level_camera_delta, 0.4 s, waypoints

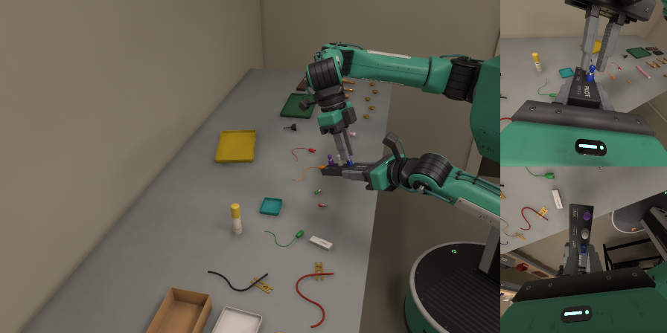R 208 587 926, 26 92 -30, 56 11 82, 19. L 221 621 896, -62 37 69, 74 0 67, 43. Camera 832, -4 55 83, 100 7 0

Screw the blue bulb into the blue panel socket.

R500501499474405531500 L501500499499501500490
